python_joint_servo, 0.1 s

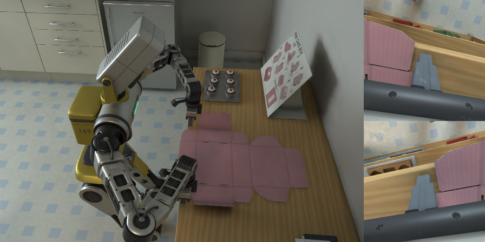R joints 77 61 -91 131 -99 86 -110, 307 -210 27, -7 0 -100, -1 100 0, 0. L joints 64 63 -77 131 79 -92 68, 305 221 26, -7 0 -100, -1 100 0, 0. Torso joints 368. Base. Camera 377 -956 1140, -7 73 -68, 100 9 -1
right.servo_j([1.340, 1.067, -1.582, 2.285, -1.729, 1.508, -1.927])
right.gripper.move(0.000)
left.servo_j([1.123, 1.100, -1.343, 2.292, 1.372, -1.600, 1.182])
left.gripper.move(0.000)
torso.move(0.368)
base.move(0.000, 0.000, 0.000)

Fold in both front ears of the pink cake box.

right.servo_j([1.331, 1.060, -1.587, 2.276, -1.741, 1.501, -1.926])
left.servo_j([1.115, 1.090, -1.349, 2.284, 1.360, -1.594, 1.183])
